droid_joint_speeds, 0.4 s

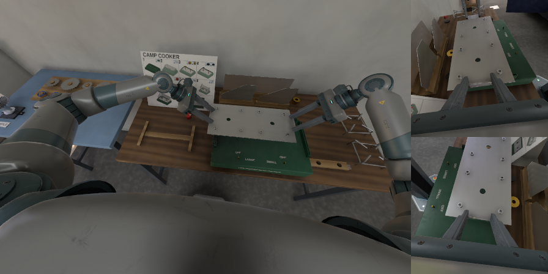R joints 32 52 -20 99 -90 97 -64, 554 -346 161, -1 54 -84, 100 2 0, 60. L joints 58 44 -73 110 -88 50 -36, 548 40 158, 2 -74 -67, -100 -2 0, 60. Torso joints 783. Base. Head 8 60. Camera 122 8 691, 49 7 -87, 14 -99 0

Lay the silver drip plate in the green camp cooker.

[0.02, 0.07, 0.02, -0.19, 0.04, 0.03, -0.20, 0.61, 0.03, -0.18, -0.03, -0.07, -0.13, -0.01, 0.15, 0.61, 0.000, 0.000, 0.000, 0.000, 0.00, 0.00]
